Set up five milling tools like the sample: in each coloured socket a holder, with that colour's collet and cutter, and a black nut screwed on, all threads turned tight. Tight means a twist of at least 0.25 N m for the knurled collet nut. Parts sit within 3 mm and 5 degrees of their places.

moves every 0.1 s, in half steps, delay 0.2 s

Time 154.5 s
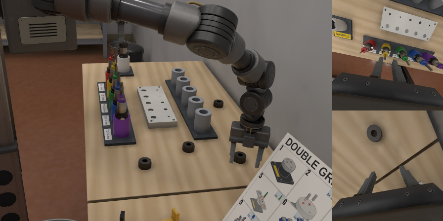C527 R567663490500600500597500477066e528554462 L456613623500600500522500402025e433519677

L456512593
L467514566
L482510532
hold
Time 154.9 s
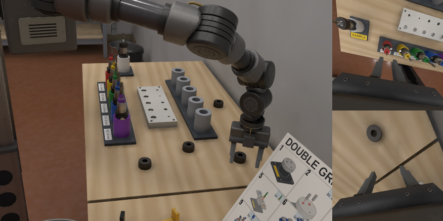C527 R567663490500600500597500477066e528554462 L447614645500600500522500402025e410524689

hold
hold
hold
hold
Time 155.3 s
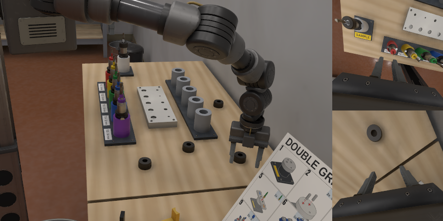C527 R567663490500600500597500476066e528554462 L446615647500600500522500402025e408525689

hold
R499498503
hold
hold
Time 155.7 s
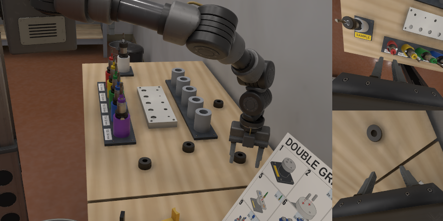C527 R567663490500600500597500476066e528554462 L446615648500600500522500402025e408525689

R498500501
hold
hold
B500500504
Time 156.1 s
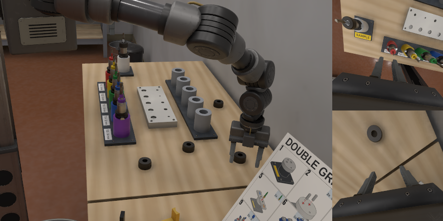C527 R567663490500600500597500477066e528554462 L446615647500600500522500402025e408525689

B501500515
B502500532
R500498504 L497500503 B503500548
R498498507 L496502506 B504500561
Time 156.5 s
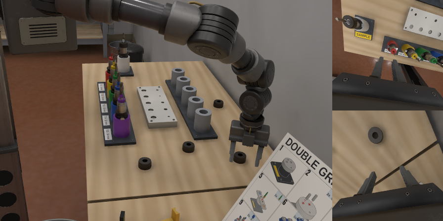C527 R569663497500600501598500480066e531554467 L442615649500600500526501403025e402525690

R498498507 B504500570
R500498504 B504500573
L497500499 B504500571
B504500566
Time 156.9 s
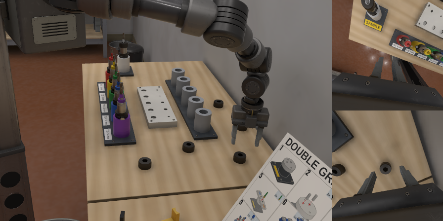C527 R574663528500600500600500497066e542554496 L423615657500600500541500409025e373525689

B504500557
L502498499 B503500543
R501502497 B502500526
R500502496 L504498499
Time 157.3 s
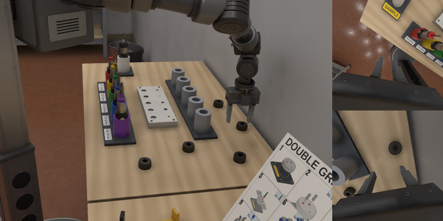C527 R573662561500600500599500515066e547554522 L401615661500600500557500418025e349525685

R502500493 L505498496
R502500493
hold
hold
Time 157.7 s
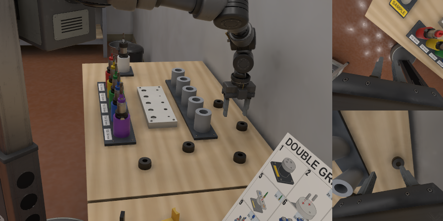C527 R572663566500600500598500518066e548554524 L398615661500600500559500419025e346525684

hold
R517506506
R536512510
R544518513
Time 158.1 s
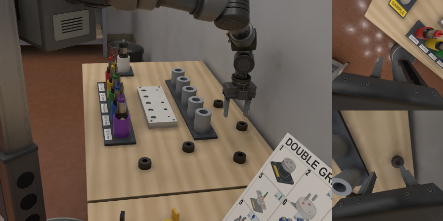C527 R572663566500600500598500518066e547554525 L398615661500600500559500419025e347525684

R537518514
R521512509
hold
R500500500
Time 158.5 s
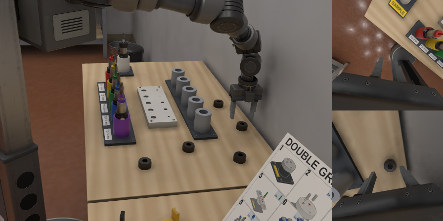C527 R580666568500600500598500518066e544559532 L398615661500600500559500419025e347525684

hold
hold
R504524499
R504546499
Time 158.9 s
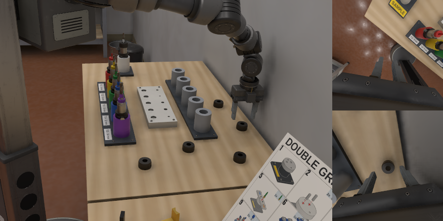C527 R580666569500600500598500518066e544560533 L398615661500600500559500419025e347525684

R501552497e475556520
R502540499500500500460
R499524498500500500460
R500510500500500500460
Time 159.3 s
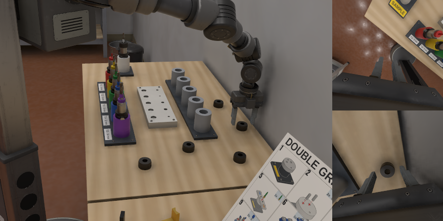C527 R581674568500600500598500518066e540569537 L398615661500600500559500419025e347525684

R500502500499500498460
R500500500499500498460
hold
hold
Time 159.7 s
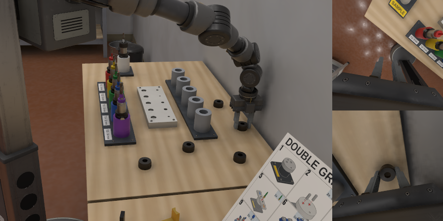C527 R581676568500600500598500518041e539570538 L398615661500600500559500419025e347525684

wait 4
R502502499
hold
hold
R491476504500492500500
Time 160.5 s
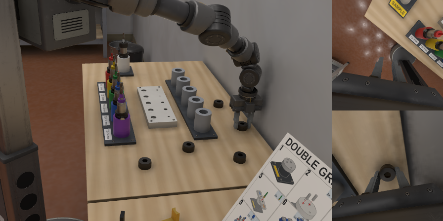C527 R581676568500600500598500518041e539570538 L398615661500600500559500419025e347525684

R476448509500482500500
R446424522502470499500
R415420530501462502500
R395422538501452502500
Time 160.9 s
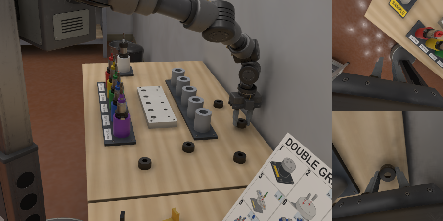C527 R578670570501600500597499526041e544560531 L398615661500600500559500419025e347525684

R389432540498446501500
R384438544498442501500
R382444545499440503500
R380448545499440503500
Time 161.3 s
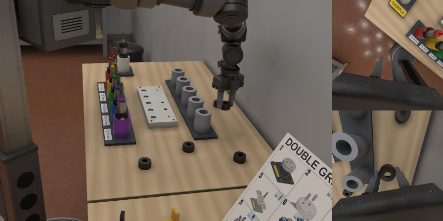C527 R557655577501600501582499557041e547547529 L398615661500600500559500419025e347525684

R380452543501442502500
R377454547500442500500
R378456544498442501500e468462574
R377458547498442501500
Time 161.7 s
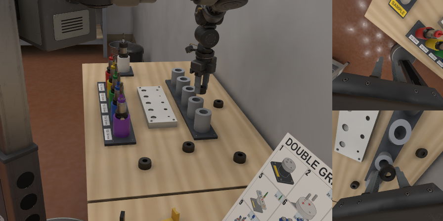C527 R533645586500600501553499585041e544540538 L398615661500600500559500419025e347525684

R378460546500442500500
R376462545501442502500
R378464544500442500500
R378466544498442501500
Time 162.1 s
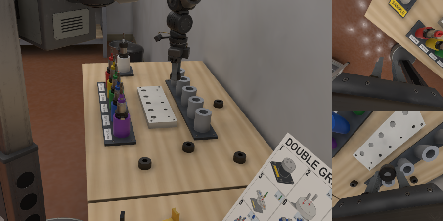C527 R508637596500600501514499599041e536533555 L398615661500600500559500419025e347524684

R376466545498442501500
R375466547500442500500
R375470547500444500500e409470577
R376472545501448502500
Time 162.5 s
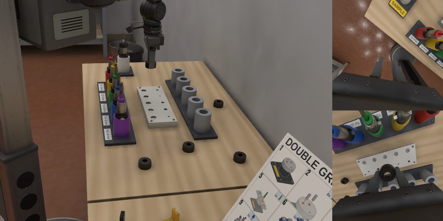C527 R484630605500600500473500596041e521529573 L398615661500600500559500419025e347524684

R383476542501456502500
R404486534500466500500
R431496526500476500500
R463500514501486502500
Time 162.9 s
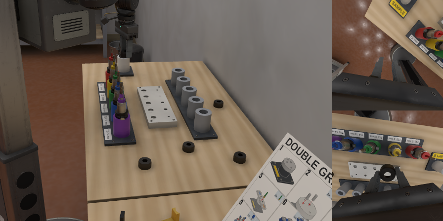C527 R459625614500600500442500581041e502525586 L398615661500600500559500419025e347525684

hold
hold
hold
hold
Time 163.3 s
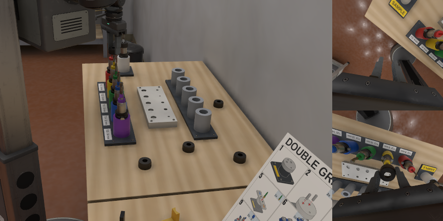C527 R452625617499600500435500576041e498525588 L398615661500600500559500419025e347525684

R499518498
R499536498
R499554498
R502558499
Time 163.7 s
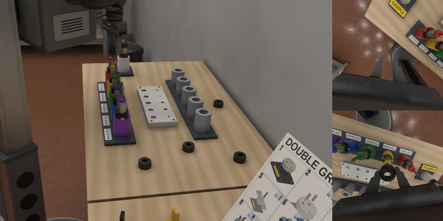C527 R452627617499600500435499576041e498528588 L398615661500600500559500419025e347525684

R502554499
R500544500
R500532500
R499522498
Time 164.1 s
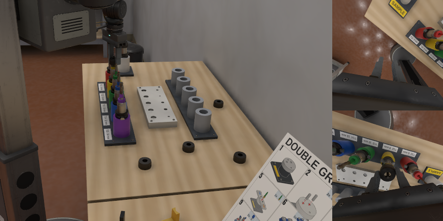C527 R453639617499600500435499576041e497536589 L398615661500600500559500419025e347525684

R499514498
R502506499500500500512
R502506499500500500500
hold
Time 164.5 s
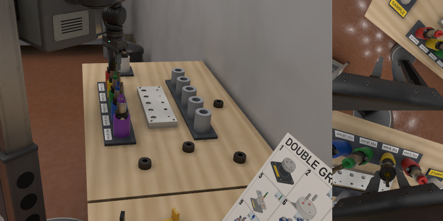C527 R452642617500600500435500576041e496538590 L398615661500600500559500419025e347525684

hold
R500498500
hold
hold
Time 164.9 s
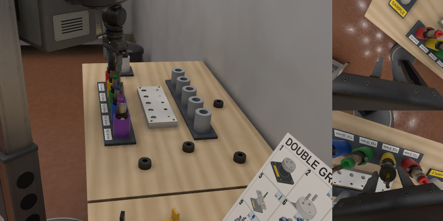C527 R453643617500600500435500576053e496539590 L398615661500600500559500419025e347525684

hold
hold
R500472500500504500504
R503442497500510500509
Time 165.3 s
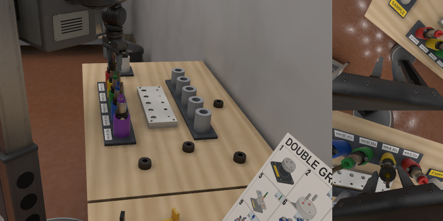C527 R452643617500600500435500576053e496539590 L398615661500600500559500419025e347525684

R517412487500518500500
R532402471500522500508
R558412450500528500500
R579438432500532500500
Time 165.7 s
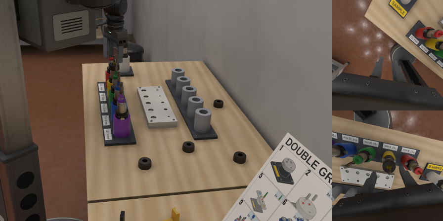C527 R455627614500600500444499583067e501528586 L398615661500600500559500419025e347525684

R594464422498534501500
R599482418498534501500
R600498415498534501500e591490412
R598506414500534500500
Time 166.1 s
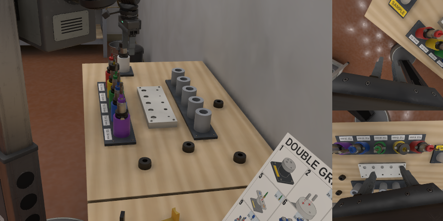C527 R473618600499600501464499593067e520520572 L398615661500600500559500419025e347525684

R599514416499532498500
R597520416497532499500
R599524416498534501500
R597528418500534500500e562520380
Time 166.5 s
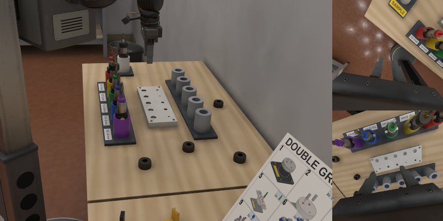C527 R493620582500600501487499599067e536522551 L398615661500600500559500419025e347525684

R597532416500534500500e550522378
R596532419500532500500
R594534420500532500500
R594538420499534498500
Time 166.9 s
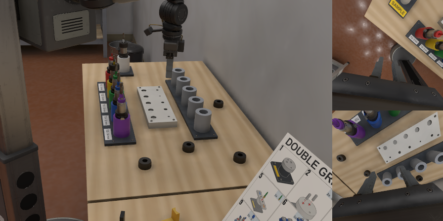C527 R512626565499600501511499599067e548527525 L398615661500600500559500419025e347525684

R594544420499534498500e514540379
R594546422499534498500e506548380
R593546422500534500500e498538392
R592548420500534500500
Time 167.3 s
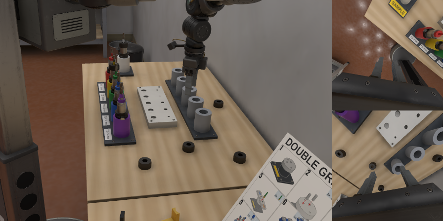C527 R531635549500600501534499594067e551535500 L398615661500600500559500419025e347524684

R589550424499532498500
R589554424499532498500
R588558428500534500500
R586562429500534500500
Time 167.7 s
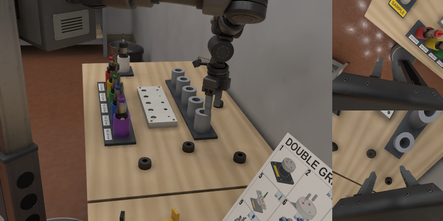C527 R550645533500600500555500584067e549541483 L398615661500600500559500419025e347525684

R582570433499530498500
R575572438501526497500
R552566457501520497500
R531554473501514497500
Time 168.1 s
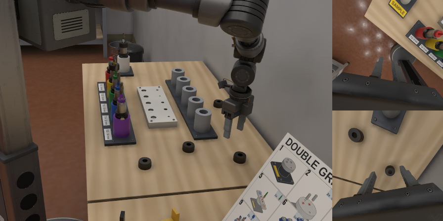C527 R566659519499600500572500570067e547547479 L398615661500600500559500419025e347524684

R512530491
R504510499500502500500
hold
hold
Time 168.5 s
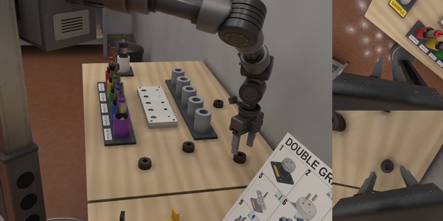C527 R571667515500600500576500565067e547551480 L398615661500600500559500419025e347524684

hold
hold
R497524499
R497546499e502524523
R497552499e502526527
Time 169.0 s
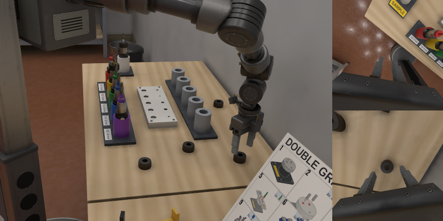C527 R571667516500600500576500565067e547552481 L398615661500600500559500419025e347524684

R501538502500500500460
R498522501500500500460
R500510500502500499460
R500502500502500499460
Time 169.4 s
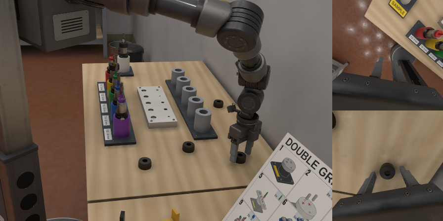C527 R570676516500600500576500565058e547557485 L398615661500600500559500419025e347525684

R500500500500500500490
R500500500500500500490
R500500500500500500490
hold
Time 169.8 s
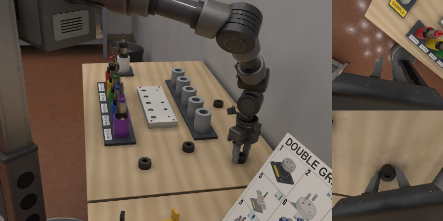C527 R570677515500600501576500565041e547557485 L398615661500600500559500419025e347525684

hold
hold
R478488515500492500500
R454474530500484500500
R428458548500474500500
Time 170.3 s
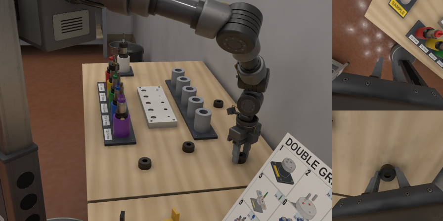C527 R570677515500600501576500565041e547557485 L398615661500600500559500419025e347525684

R411448559500468500500
R401442567500458500500
R399442568500452500500e506486521
R399444568500450500500
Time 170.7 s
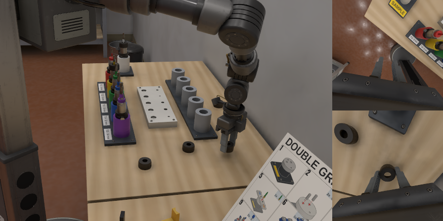C527 R555668526500600501562499579041e548551485 L398615661500600500559500419025e347525684

R399446568498450501500
R400446570499450503500
R398446570499450503500
R398446569500450500500e502480606
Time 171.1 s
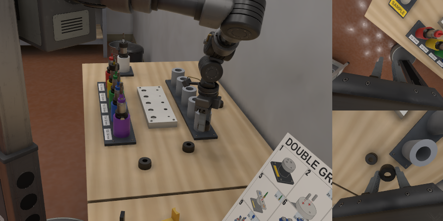C527 R535656540500600501530499595041e550549495 L398615661500600500559500419025e347525684

R399446568500450500500e494476620
R398446569500448500500e489474628
R399448568499450503500e475472633
R397448567498450501500
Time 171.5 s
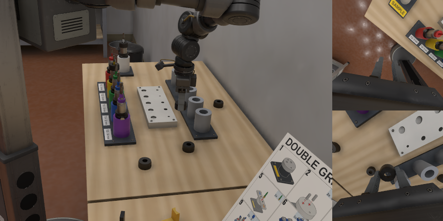C527 R514645554500600501495499600041e550544518 L398615661500600500559500419025e347525684

R398446570500450500500e452462644
R398450569500450500500e437454639
R396450569500450500500e426452633
R398452569500450500500e420456618
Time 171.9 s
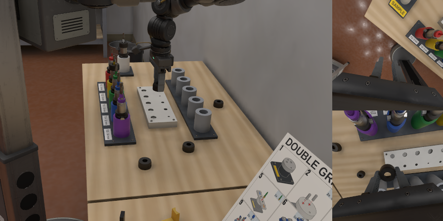C527 R494635568500600501460500592041e540537548 L398615661500600500559500419025e347525684

R396454569501450502500e414458605
R398460569499454503500e409462594
R401466567500460500500
R418484554500470500500
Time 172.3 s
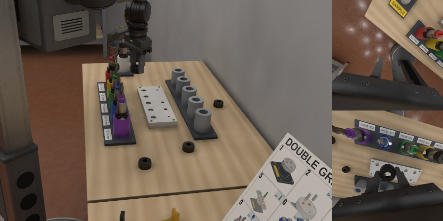C527 R473626582500600500431500572041e523528570 L398615661500600500559500419025e347525684

R441502537501480502500
R470506518501488502500
R493504505
hold
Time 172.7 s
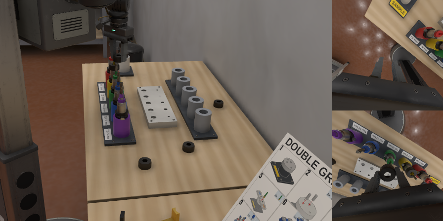C527 R458623592500600500418500558041e511528580 L398615661500600500559500419025e347525684

hold
hold
R498518501
R498538501
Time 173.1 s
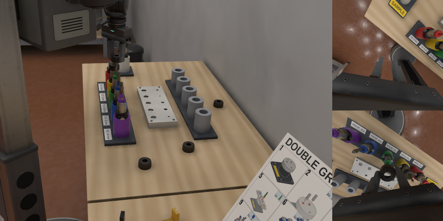C527 R458623592499600500418499557041e511528580 L398615661500600500559500419025e347525684

R500556500
R502562499
R501558497
R501548497
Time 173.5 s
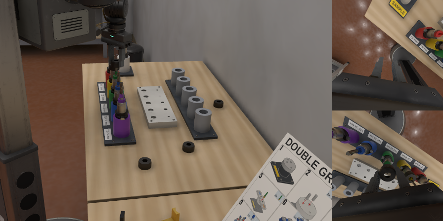C527 R457632593499600500418500557041e511537581 L398615661500600500559500419025e347525684

R500536500
R500526500500508500500
R500514500500550500500
R500506500500596500500
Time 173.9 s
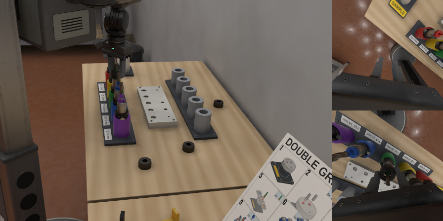C527 R458641592499600500418500557041e510544581 L398615661500600500559500419025e347525684

R500504500500622500500
R500504500500628500500e503514497
R500504500500630500500
R500504500500628500500e497494503
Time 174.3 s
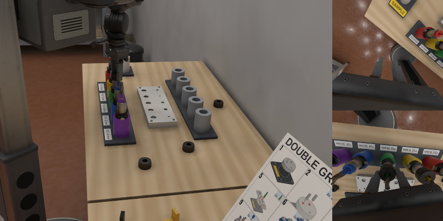C527 R458642592499600500470500595041e511547580 L398615661500600500559500419025e347525684

R500504500500628500500
R501504502500628500500e496504501
R501504502500630500500
R501504502500628500500e491492505
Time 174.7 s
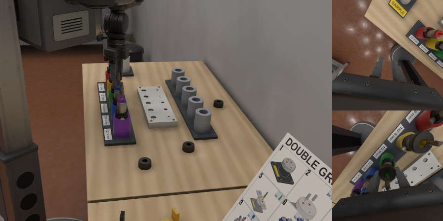C527 R458642592500600500556500583041e511547581 L398615661500600500559500419025e347525684

R501504502500628500500
R501504502500628500500e496502501
R501504502500630500500
R503504501500630500500e496502501
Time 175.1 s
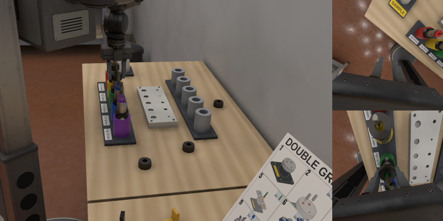C527 R457642592500600500600500509041e511547581 L398615661500600500559500419025e347525684

R503504501500628500500e495492504
R503504501500628500500
R503504501500630500500
R503504501500630500500e501510497
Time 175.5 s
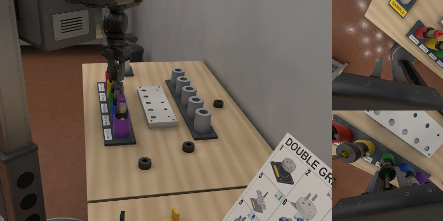C527 R457642592500600500569500428041e510546581 L398615661500600500559500419025e347525684

R503504501500630500500e493490505
R503504501500628500500
R503504501500628500500e505508496
R504504500500630500500
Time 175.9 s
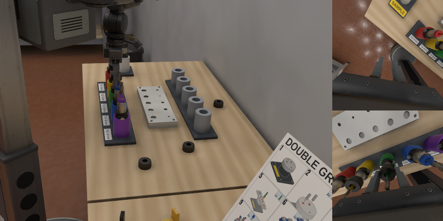C527 R457642592500600500486500401041e510546581 L398615661500600500559500419025e347524684

R502504499500630500500e501492502
R502504499500622500500
R502504499500580500500e501492502
hold
